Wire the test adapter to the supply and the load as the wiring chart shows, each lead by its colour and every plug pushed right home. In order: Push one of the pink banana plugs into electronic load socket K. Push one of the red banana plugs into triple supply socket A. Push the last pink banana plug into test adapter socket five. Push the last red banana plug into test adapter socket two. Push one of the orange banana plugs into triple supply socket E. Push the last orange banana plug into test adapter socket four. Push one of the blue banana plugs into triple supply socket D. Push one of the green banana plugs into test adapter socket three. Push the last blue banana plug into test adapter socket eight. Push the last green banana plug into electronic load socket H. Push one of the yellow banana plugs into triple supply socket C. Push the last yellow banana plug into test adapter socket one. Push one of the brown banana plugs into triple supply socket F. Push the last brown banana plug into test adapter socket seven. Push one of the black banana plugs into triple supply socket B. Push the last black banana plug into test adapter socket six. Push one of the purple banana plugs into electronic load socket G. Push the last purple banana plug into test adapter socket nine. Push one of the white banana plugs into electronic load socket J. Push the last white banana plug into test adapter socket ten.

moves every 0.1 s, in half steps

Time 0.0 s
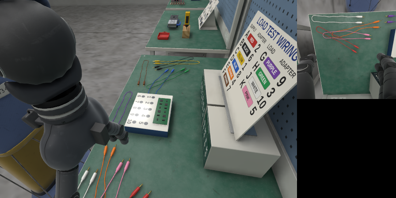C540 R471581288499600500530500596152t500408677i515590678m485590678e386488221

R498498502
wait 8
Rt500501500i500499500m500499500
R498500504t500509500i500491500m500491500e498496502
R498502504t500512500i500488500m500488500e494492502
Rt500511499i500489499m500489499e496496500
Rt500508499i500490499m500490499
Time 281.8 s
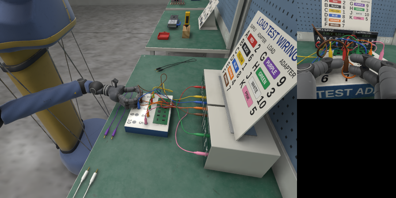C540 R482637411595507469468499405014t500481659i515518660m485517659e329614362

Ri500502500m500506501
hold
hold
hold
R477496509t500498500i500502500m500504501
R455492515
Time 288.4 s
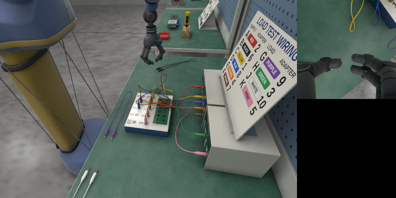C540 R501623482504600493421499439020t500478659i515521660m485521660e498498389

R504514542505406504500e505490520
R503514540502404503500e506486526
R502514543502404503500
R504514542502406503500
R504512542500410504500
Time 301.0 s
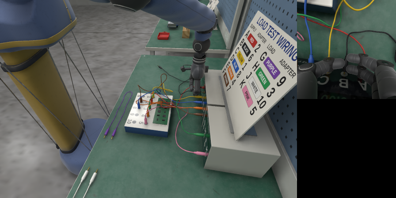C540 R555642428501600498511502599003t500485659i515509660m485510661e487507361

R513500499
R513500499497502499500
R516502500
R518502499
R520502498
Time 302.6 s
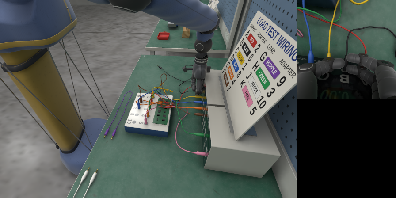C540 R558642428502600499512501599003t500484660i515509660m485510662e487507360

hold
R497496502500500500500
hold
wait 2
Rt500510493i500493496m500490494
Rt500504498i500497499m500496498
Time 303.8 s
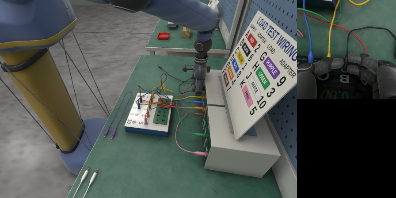C540 R558642428502600499512501599010t500481660i515513660m485513661e487507360

hold
Rt500499499m500508499
Rt500502500m500502500
Rt500503500
Rm500499500
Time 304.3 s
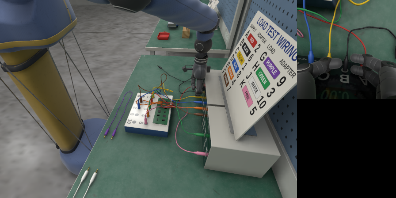C540 R558642428502600499512501599018t500479659i515518660m485521660e487507360

Rm500498500
Rt500501500m500498500
Rt500501500m500498500
R499496503t500499500i500502500m500501500
R498478501496500500500
R496454500
R489422504497504499500t500499500
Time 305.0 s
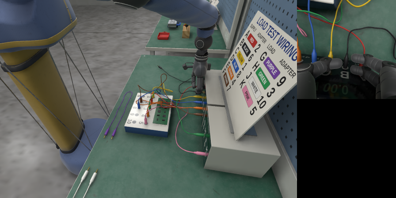C540 R558637428502600497512503599019t500479659i515520660m485520660e487505360

R475400505497506499500
R466384517497500499500e498438485
R457386534498488501500e501428495
R456410560498468501500e510416522
R455440582499448503500e519432540
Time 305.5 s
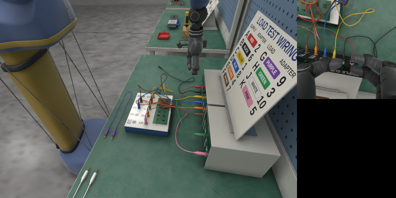C540 R549610434504600496503504600019t500478659i515520660m485521660e487486357

R453480597498436504500e524470553
R453508606499432503500e528494564
R449528606499430503500e529506569
R450528608501430502500
R448528609501430502500
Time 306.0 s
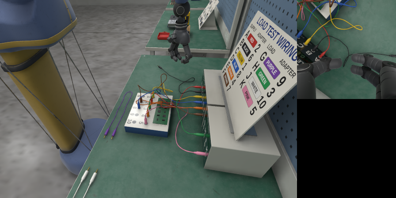C540 R537613462504600498443505582019t500478659i515520660m485521660e494482374

R446530610501428502500e525528574
R450530608501430502500e522530577
R450530608501430502500
R449530606498430501500
R448526609500430500500
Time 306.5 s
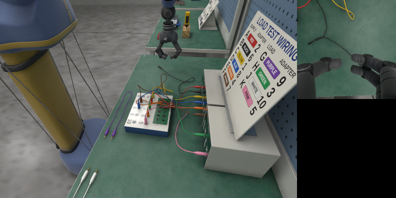C540 R523621491503600500404503528019t500478659i515520660m485521660e500487397

R448530609500430500500e513508601
R450530605500432500500
R452528604500434500500
R453526595500438500500
R465518574500452500500
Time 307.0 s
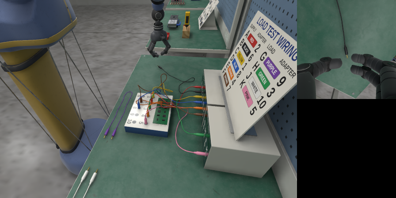C540 R510630519502600501406502465019t500478659i515520660m485521660e502489425

R476512551500466500500
R487504526500482500500
R493500509
hold
hold
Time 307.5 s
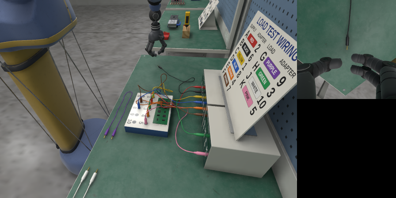C540 R507632526502600501413502451019t500478659i515520660m485521660e501489433

hold
hold
R507514489501498502500
R516532472504498502500
R523550456505496504500e502530460
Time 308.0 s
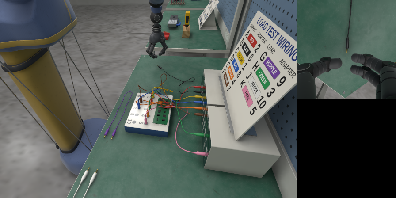C540 R509635523501600502413501450019t500478659i515520660m485521660e502492429

R527562452505494504500
R522566462505496504500
R509562481
R501544495
R498528501
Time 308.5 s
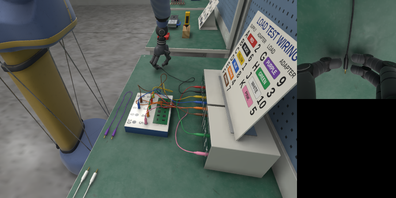C540 R513652515497600505415500448019t500478659i515520660m485521660e501502424

R499512503
hold
hold
hold
Rt500505500i500495500m500496500
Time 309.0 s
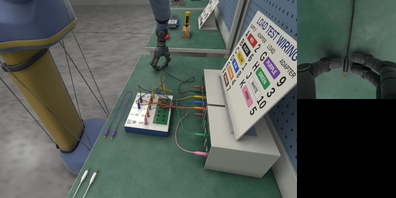C540 R513654515498600505415501448019t500478659i515520660m485521660e501504424

Rm500495500
Rt500505500i500495500m500495500
Rt500504500i500494500m500495500
Rt500503500i500494500m500495500
Rt500503500i500494500m500495500
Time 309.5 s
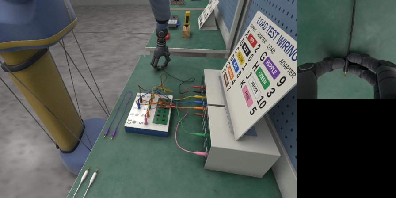C540 R513653515498600505415501448006t500485659i515512661m485514660e501504424

Rt500499499i500499499m500499499
Rt500503498i500497498m500497498
Rt500504497m500497498
Ri500497498
hold
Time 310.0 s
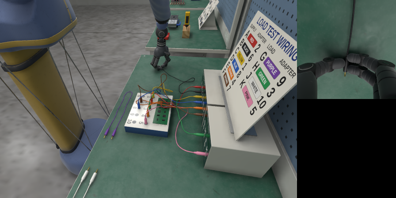C540 R514654515498600505415501448004t500485658i515511660m485513660e501504424

hold
Ri500497499
hold
R496480505
R493454509498502501500
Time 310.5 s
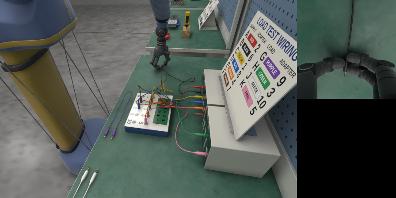C540 R513651515498600505415501448004t500485658i515510660m485513660e501503424

R498436504498518501500
R504428491497540499500e503468477
R513434474495562499500t500505498i500496498m500496498e500474465
R521446460493580500500e499492459
R528454453492590502500e498504457
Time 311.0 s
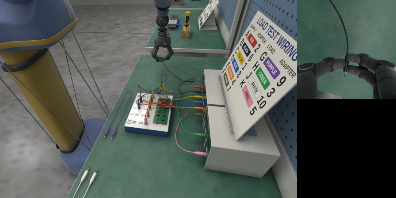C540 R517634509500600502400500498004t500485659i515510660m485513660e502495415

R527458452492590502500t500506497i500495498m500495498e497506460
R527456454492590502500e497504463
R527456454493592504500t500507496i500494497m500494497e497502463
R527456452493592504500e498472473
R529454451494592506500t500508495i500493496m500493496
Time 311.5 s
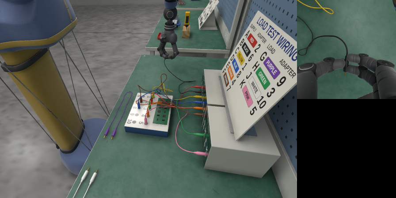C540 R525623495496600497434500575003t500485659i515510661m485513660e501493404

R530452452495590507500e496460470
R528458449495590507500e496462465
R530452452497590506500t500510494i500492495m500491496e493456460
R527454452500592507500e489476449
R525456451502590511500e486498432
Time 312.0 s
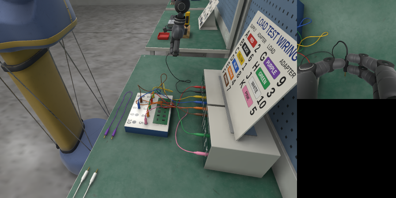C540 R533611481489599502514499599003t500485659i515510660m485512660e499483392

R522456446503590512500
R519458445506588515500t500512493i500491495m500490495
R510466446512588516500
R504466444517586518500i500490494m500489494
R499468443522582517500
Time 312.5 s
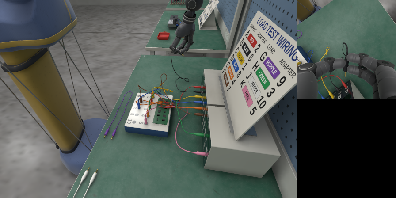C540 R537601466484596524583499556003t500486659i515510661m485512660e490491364

R494472443524578514500
R489476449527570510500
R486478453530566508500
R484480456532564502500
R484482456531562498500
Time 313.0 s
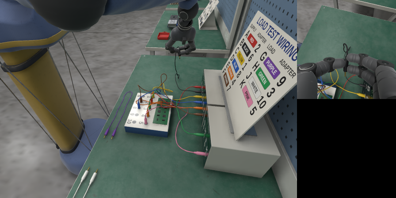C540 R534595453504585552600499494003t500486659i515510661m485512660e466506328

R482482457532562495500e377548389
R481482456532564491500e369542396
R478480455531566486500e364544406
R482482464527554487500e391530432
R487488478519536489500e427518459
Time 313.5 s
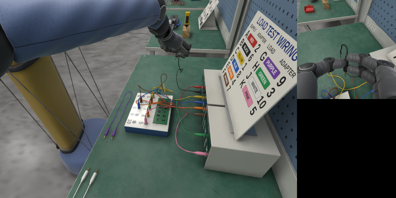C540 R531589441542569559582500443003t500486659i515510661m485512660e435516304

R493492488513526490500e447518473
R492494491510524489500
R490494487508524490500e452530482
R489492485509524492500e449544484
R489490485510526489500e446552487
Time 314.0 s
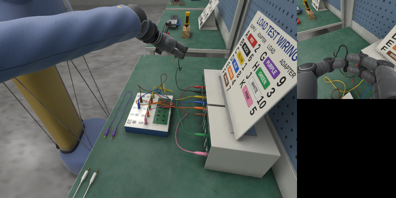C540 R530588437560560553567500425003t500486659i515510661m485512660e423523299

R489488481510534485500e445548488
R486486476512544481500e445542488
R487484473513550479500e452546493
R484488477508546479500e465554504
R484496484506534483500
